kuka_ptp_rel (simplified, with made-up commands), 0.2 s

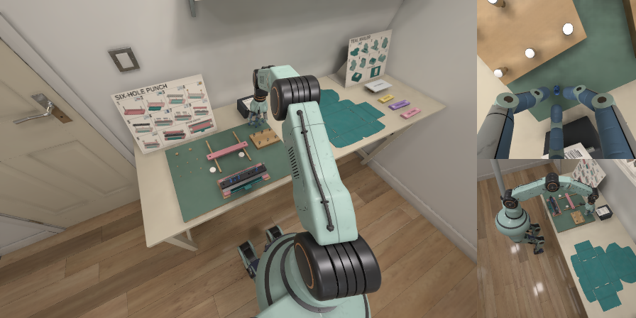R joints 19 53 55 3 63 -49, 604 -212 843, 0 0 -100, 87 49 0, 22, tips 0 -19 146, 17 9 147, -16 10 146. Torso joints 233. Base. Head -26 56. Camera 40 178 1469, 50 -25 -83, -44 -90 0

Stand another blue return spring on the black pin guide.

PTP_REL {A1 0.00, A2 0.46, A3 -0.73, A4 0.00, A5 0.30, A6 0.01}
GRIP(23.2)
